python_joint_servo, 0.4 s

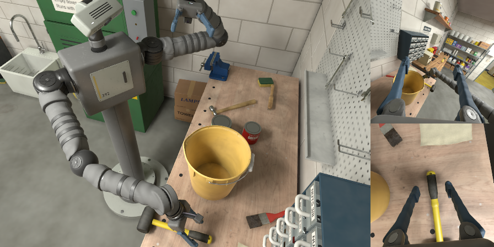R joints 70 8 -61 48 -141 78 -28, 775 -29 60, 37 30 -88, 63 -78 0, 73. L joints 72 76 4 138 -109 86 26, 349 252 619, 86 -51 -7, -49 -85 18, 124. Camera 997 -255 1045, -53 39 -75, 58 81 1
right.servo_j([1.227, 0.138, -1.072, 0.831, -2.463, 1.367, -0.486])
right.gripper.move(0.073)
left.servo_j([1.264, 1.322, 0.075, 2.417, -1.904, 1.508, 0.459])
left.gripper.move(0.124)

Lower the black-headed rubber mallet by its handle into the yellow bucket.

right.servo_j([1.227, 0.011, -1.046, 0.568, -2.424, 1.240, -0.566])
left.servo_j([1.265, 1.322, 0.074, 2.417, -1.904, 1.508, 0.459])
